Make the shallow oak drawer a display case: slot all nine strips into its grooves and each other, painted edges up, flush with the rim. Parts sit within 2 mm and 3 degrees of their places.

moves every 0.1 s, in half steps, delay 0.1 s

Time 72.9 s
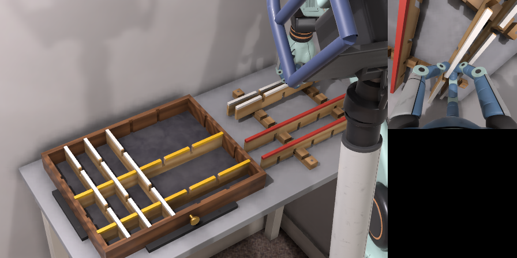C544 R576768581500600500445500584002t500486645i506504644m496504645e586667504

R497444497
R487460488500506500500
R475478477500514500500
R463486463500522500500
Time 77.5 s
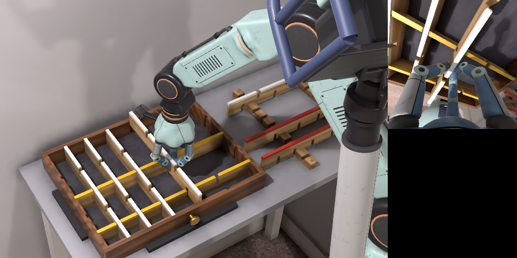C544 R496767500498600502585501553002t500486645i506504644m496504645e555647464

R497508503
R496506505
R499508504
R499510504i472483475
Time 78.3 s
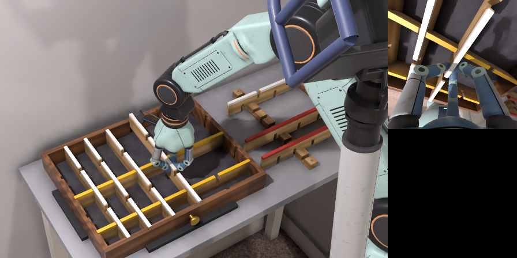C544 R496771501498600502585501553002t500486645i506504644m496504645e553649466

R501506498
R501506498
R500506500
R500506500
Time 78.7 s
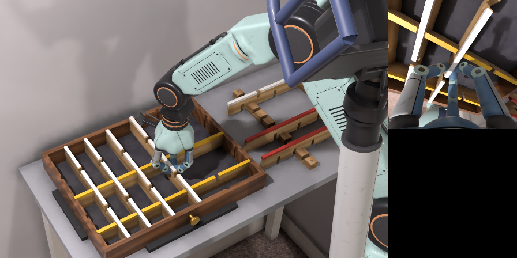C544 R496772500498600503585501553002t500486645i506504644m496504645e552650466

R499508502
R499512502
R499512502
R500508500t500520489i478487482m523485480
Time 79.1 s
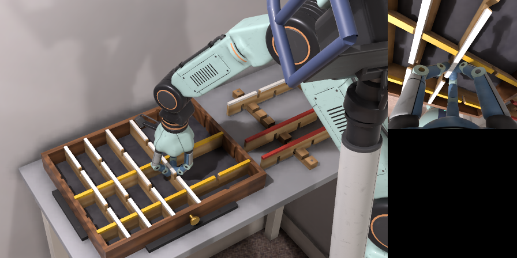C544 R496774501498600502585501553002t500486645i506504644m496504645e551650467

Rt500507497i492495495m509494495
R500506500t500499500i501500500m499500500
Rt500497500i502501500m497501500
Rt500496500i503502500m496502500
hold
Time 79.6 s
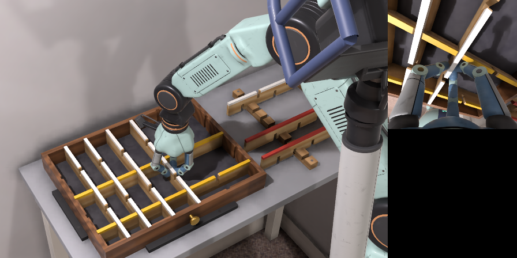C544 R496775501498600502585501553008t500483646i508506645m494506646e551651467

Ri502501500
R500498500t500502500
R499488502t500503499
R499476502i502501500
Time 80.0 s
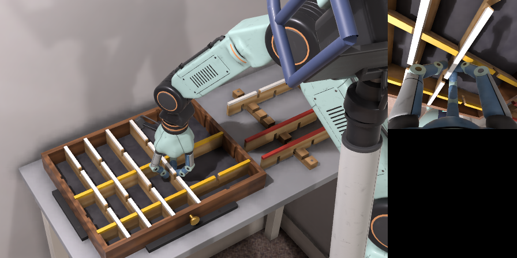C544 R496775501498600503585501553011t500482646i509506644m492507646e551651467

R500462500t500502500i501500500
R502454501499498502500
R509446513507494510500i502501501m497501500
R518442526516486517500t500498500i503502501m494502500
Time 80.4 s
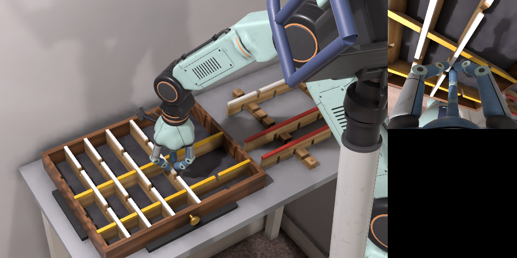C544 R496766501496600503584502554010t500485646i511507644m491507646e557645463

R526442541521478520500t500498501i504502502
R534444555526472520500t500498501m495502501
R545448571529466514500t500498501i503501501m497501501
R553448583533460507500
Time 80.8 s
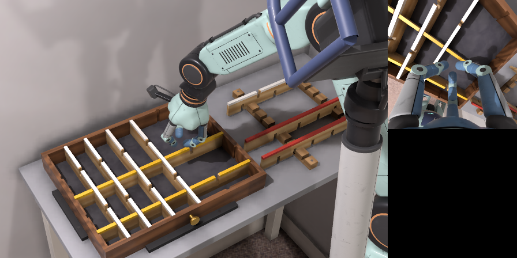C544 R501754510481597516575504566017t500483646i514509646m486509646e567638460

R557456585533458501500
R556466582533458495500
R558474583532458488500
R558482583529460485500
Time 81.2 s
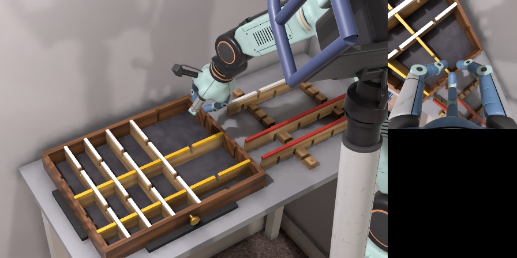C544 R513745529471591531551487585020t500482647i516509646m485509647e577634458

R560490581524462480500
R563498580522460475500
R562506575514460471500
R562514574507460469500
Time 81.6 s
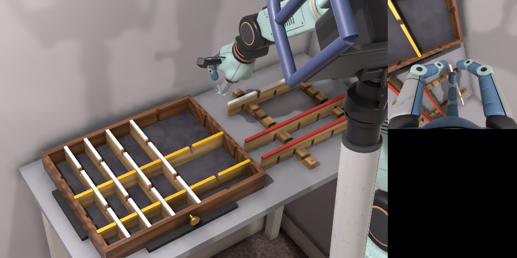C544 R526742547473588539521466592021t500482647i516509646m484509647e580635462

R564522574501460467500
R563530572495460467500
R567538573488458468500
R564546568483460470500
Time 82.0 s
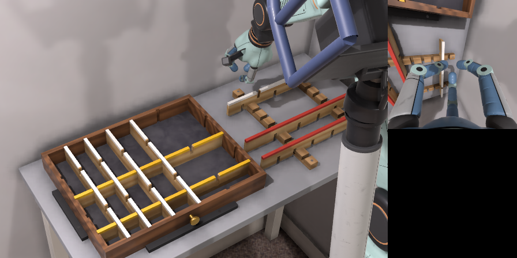C544 R542748565485594531478466592021t500482647i516509646m484509647e579644479

R557552557478464475500
R549554547474468480500
R538556536471476484500
R526554526472484488500
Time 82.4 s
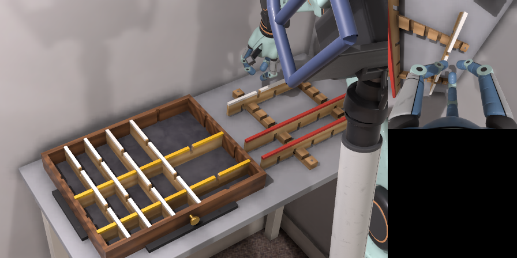C544 R553758575495599514453485587021t500482647i516509646m484509647e579655492

R513536514483490493500
hold
hold
R498500499500502500500
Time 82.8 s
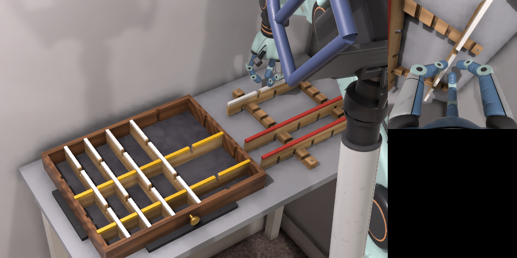C544 R557765578500600500445500583021t500482647i516509646m484509647e578667501

R500500500
hold
R500502500
R499522502
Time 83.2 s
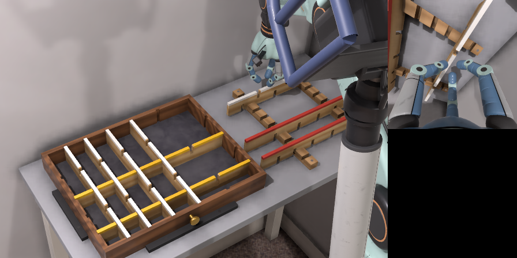C544 R557765578500600500446500584021t500482647i516509646m484509647e578667501

R499538504
R499540504
R499528502t500505500i496498500m504497500
R500516500
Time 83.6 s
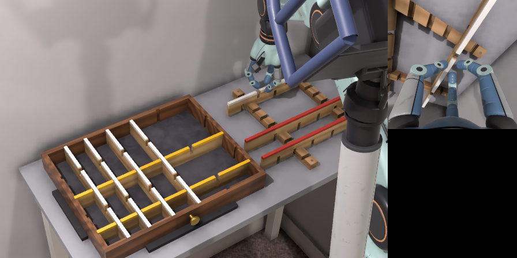C544 R557772579500600500446500584020t500482647i516509646m484509647e577670504

R500510500t500505500i496498500m505497500
Rt500501500i496497500m505497500
Ri496497500m505497500
Ri498498500m505496499
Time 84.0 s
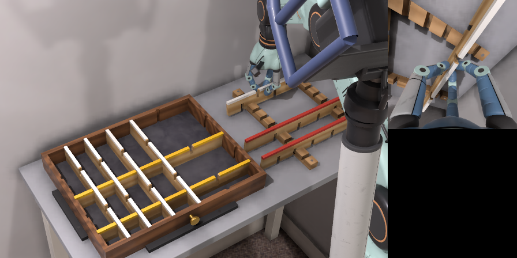C544 R557774579500600500446500584011t500485647i511507647m489507647e577671504

Ri501500500m506496499
Rt500508497i492495496m508495495
Rt500518491i479488486m520488485
Rt500527483i470482475m529482473
